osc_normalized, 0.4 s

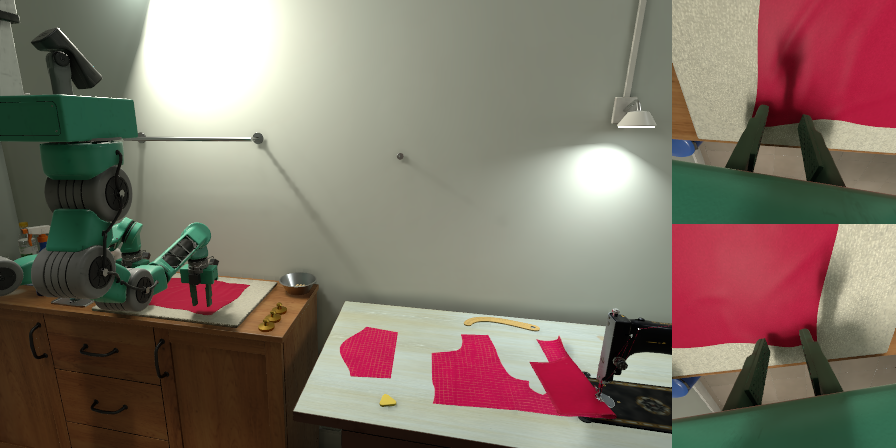R 432 -183 838, 0 0 -100, 11 -99 0, 40. L 443 82 838, 0 0 -100, -16 -99 0, 39. Base. Camera -673 -912 1448, 94 22 -25, 23 -97 -1

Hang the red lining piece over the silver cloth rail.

[-0.001, 0.000, -0.064, 0.000, 0.000, 0.000, 0.24, 0.001, 0.001, -0.061, 0.000, 0.000, 0.000, 0.25, 0.000, 0.000, 0.000]
